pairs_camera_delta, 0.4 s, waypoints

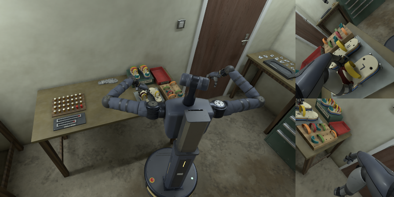R 561 -138 1562, -4 71 70, -62 -57 54, 82, tips 15 -2 124, 24 95 125, 6 95 125, -10 41 66, -21 39 59. L -38 -34 1613, -4 70 71, -95 20 -25, 51, tips 15 -13 124, 24 -78 125, 6 -79 125, -10 -43 56, -22 -42 51. Base. Camera 1143, 4 -71 -70

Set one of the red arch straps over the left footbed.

R: position x=+0 y=+0 z=+0 rotation rx=+0.0 ry=-0.1 rz=-0.1 grip=-1 thumb thumb_x=+0 thumb_y=+0 thumb_z=+0 index index_x=+0 index_y=+0 index_z=+0 middle middle_x=+0 middle_y=+0 middle_z=+0 ring ring_x=+0 ring_y=+0 ring_z=+0 little little_x=+0 little_y=+0 little_z=+0 | L: position x=+0 y=+0 z=+0 grip=+1 thumb thumb_x=+0 thumb_y=+1 thumb_z=+0 index index_x=+0 index_y=-1 index_z=+0 middle middle_x=+0 middle_y=-1 middle_z=+0 ring ring_x=+0 ring_y=+0 ring_z=+0 little little_x=+0 little_y=+0 little_z=+0 | base forward=+0 left=+0 turn_left=+0.0
